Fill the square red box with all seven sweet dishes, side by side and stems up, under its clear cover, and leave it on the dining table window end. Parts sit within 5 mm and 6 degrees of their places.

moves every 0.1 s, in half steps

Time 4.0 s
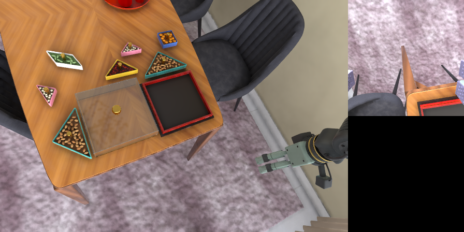C565 R604641279500600500403500478120e662601213

hold
B503501501
B512503503
B525507506
B537511508
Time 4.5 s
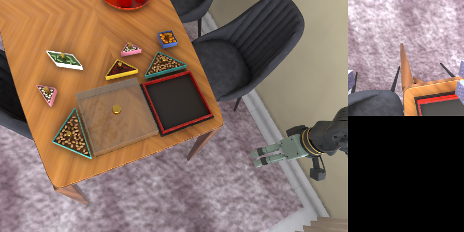C565 R599641285500600500403500476120e659601218

B546514510
B554516512
B560517514
B562518515
B561518515
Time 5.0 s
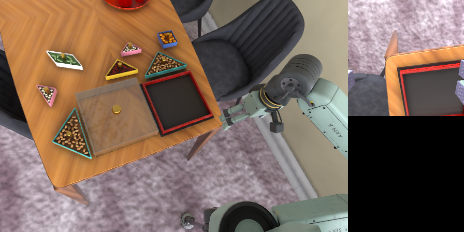C565 R577641313500600500404500472120e641601247

B559518514
B553516512
B546514511
B536511509
B525507506
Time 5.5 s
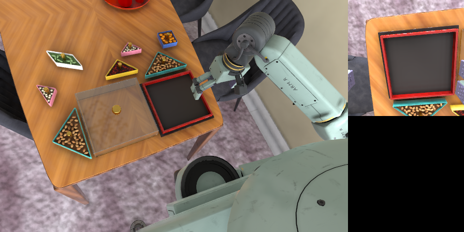C565 R557641335500600500405500468120e622601274

B513503502
hold
hold
hold
hold
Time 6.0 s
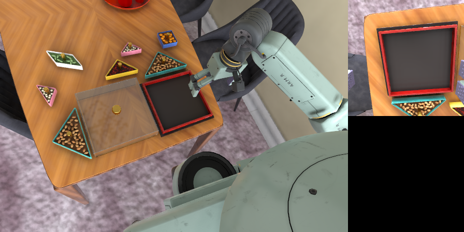C565 R556641336500600500405500468120e620601277

hold
hold
R494500497500504500460
R484500496500512500460
R462500491500532500460e488484519
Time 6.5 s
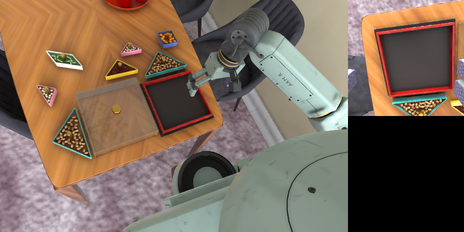C565 R553641336500600500403500474114e620600277

R437500488500550500460e484484537
R417502483500564500460e479494563
R405504479500574500460e471492574
R400512478500578500460e464496585
R399522476500580503460e457496586
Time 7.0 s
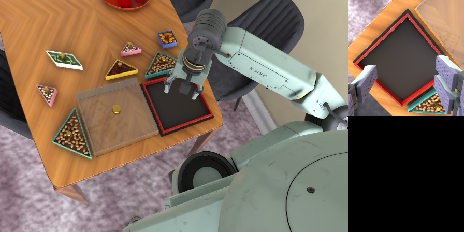C565 R533642331501600500405501530075e613596294

R399532476500578503461e451502591
R400538475500578503500e439514600
R397540472499580501500e427526610
R397540472500580503500e417528606
R396542471501580501500e408522598
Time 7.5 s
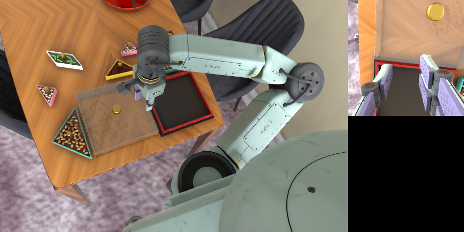C565 R503653324501600500455500589036e595599320

R399540471501580501500e399520587
R399540468500580503500e394524578
R399540468500580503500e390514564
R401540468500580503500e388512552
R401540468500580503500e385518543
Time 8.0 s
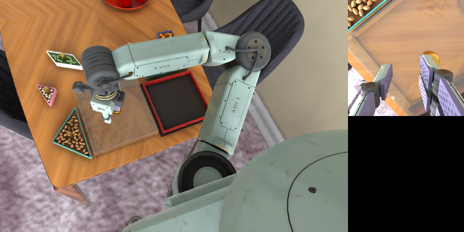C565 R476663315501600500526500596036e566603340

R401542468500580503500e384518533
R404540468499580501500e387500518
R407540468501580501500e390514515
R411538472501576501500e396522509
R426536477500564503500e418512500
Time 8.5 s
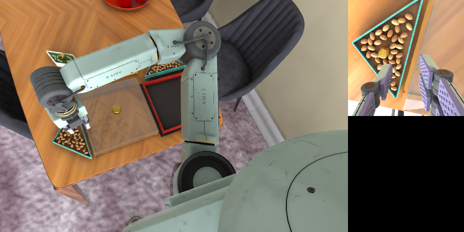C565 R452674307501600500583499556036e535607345

R441530481500552503500e436502495
R464520488500530503500
R484510496500514503500
hold
R500500500
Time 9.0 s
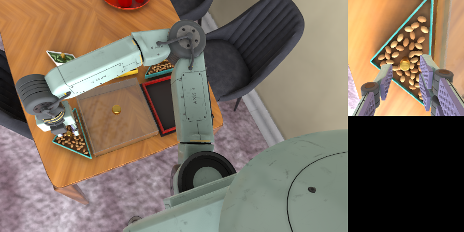C565 R445678305500600500592500538036e526607345

hold
hold
R500508500
R499516499
R499526499
R499532499
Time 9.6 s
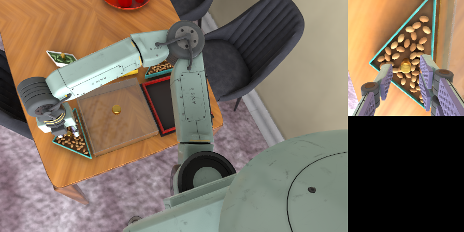C565 R445680304500600500592500538036e525608345

R500530500
R500524500
R500514500
hold
hold
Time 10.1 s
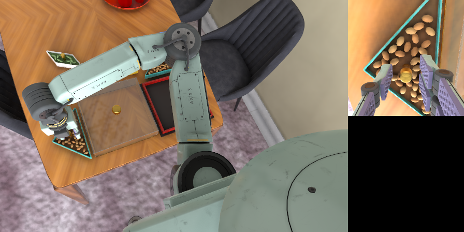C565 R445687304500600500592500538036e524611346

R500500500500500500465
hold
hold
hold
hold
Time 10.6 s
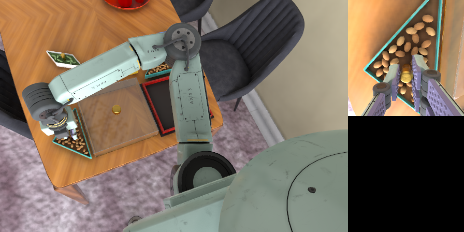C565 R445687304500600500592500538015e524611346

hold
hold
hold
hold
hold
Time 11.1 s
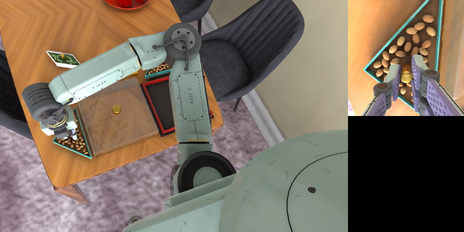C565 R445687304500600500592500539014e524611346

R500490500
R500476500
R500446500
R500418500
R504404501e511478494
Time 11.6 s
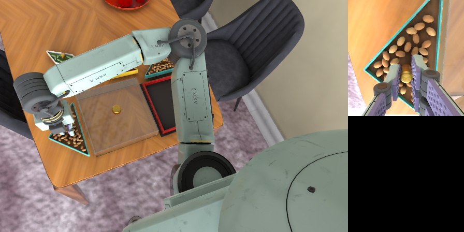C565 R445673304499600500592500538014e526606344

R510408504e513500501
R532432516e537500504
R559458528e567498505
R588482541e599506505
R602494549
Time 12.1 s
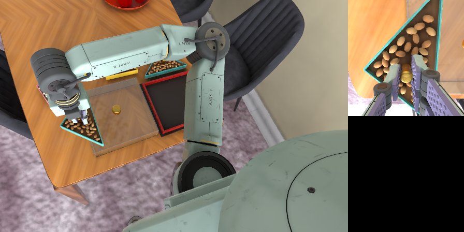C565 R459661311499600500592501538014e540606345

R609498553
R613500554e635508476
R613500554
R613500554
R612500553
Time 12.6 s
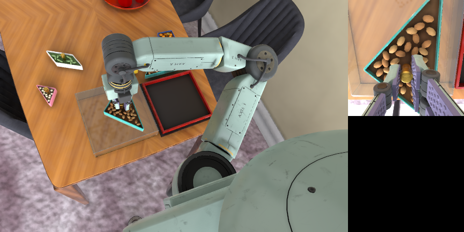C565 R489661325499600500592501538014e576611338

R612500553
R615498556e610522430
R613498554e601498416
R615498556e591490409
R613500554e575496414
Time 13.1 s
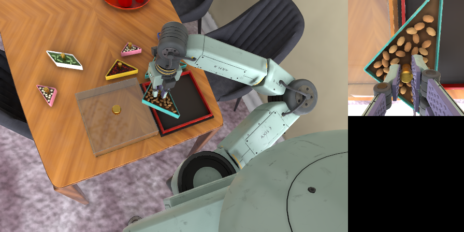C565 R520661340499600500592501538014e604615318

R612502556e562486413
R609506553e550496423
R609522553
R606544550
R583558540
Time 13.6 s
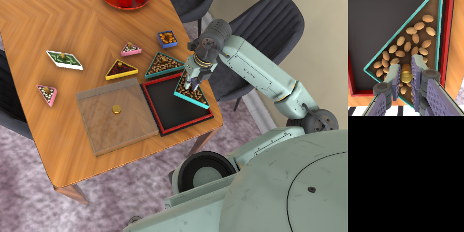C565 R549667353499600499592501538014e618619299

R558560529
R529546516
R509526505
hold
hold
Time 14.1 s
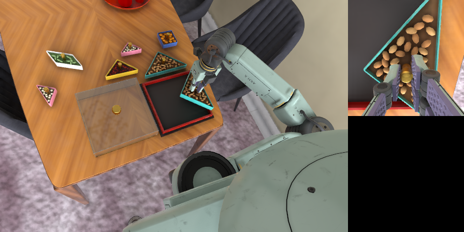C565 R554676356500600500592500538014e621625295

hold
R499502499
R499506499
R500512500
R500518500
R500524500
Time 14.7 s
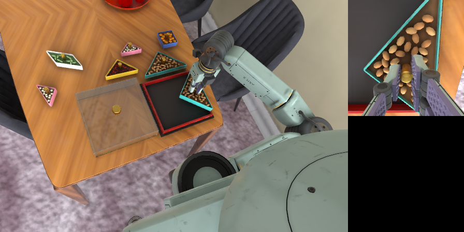C565 R554678356500600500592500538014e621626295

R499524499
R500522500
R500518500
R500510500
R500504500
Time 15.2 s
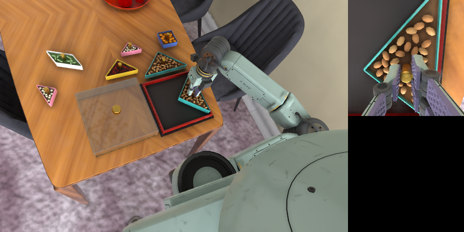C565 R554684356499600500592501538014e621629295

hold
hold
R500500500500500500521
hold
hold
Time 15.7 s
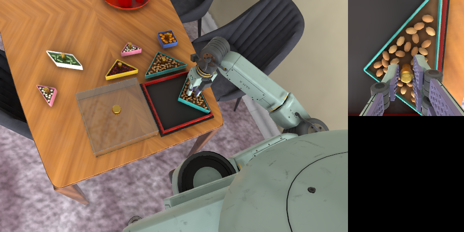C565 R554685356500600500592500538022e621629295

hold
hold
hold
R500498500
R500488500
R500476500
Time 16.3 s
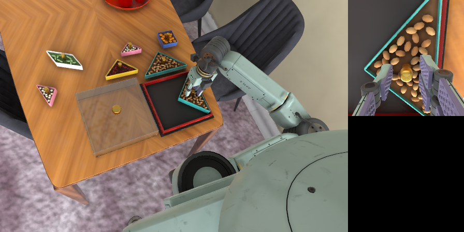C565 R554684356500600500592500538035e621629295

R499456501
R493444507
R477458528
R459482549500498500500
R440496573499496499500
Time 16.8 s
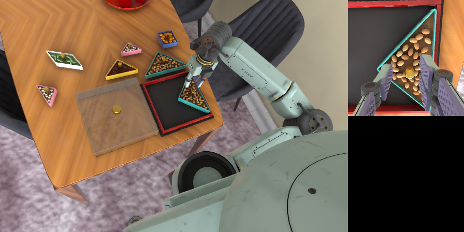C565 R549674361499600500592500539035e617623302

R426498587
R421500593500496500500e427500596
R419502595503496500500e421504590
R428512586503496500500
R440520573
